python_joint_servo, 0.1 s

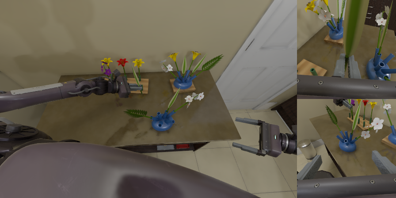R joints -21 70 10 99 -65 46 -165, 389 -287 248, 16 91 -37, 98 -17 0, 110. L joints 31 76 -62 108 -8 15 -124, 515 196 218, 55 -72 -43, -80 -60 -3, 7. Torso joints 867. Base. Camera 122 20 746, 53 16 -83, 29 -96 0
right.servo_j([-0.370, 1.221, 0.168, 1.722, -1.130, 0.806, -2.871])
right.gripper.move(0.110)
left.servo_j([0.534, 1.320, -1.091, 1.882, -0.146, 0.257, -2.165])
left.gripper.move(0.007)
torso.move(0.867)
base.move(0.000, 0.000, 0.000)

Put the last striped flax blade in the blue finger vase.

left.servo_j([0.588, 1.285, -1.101, 1.846, -0.261, 0.371, -2.261])
left.gripper.move(0.008)
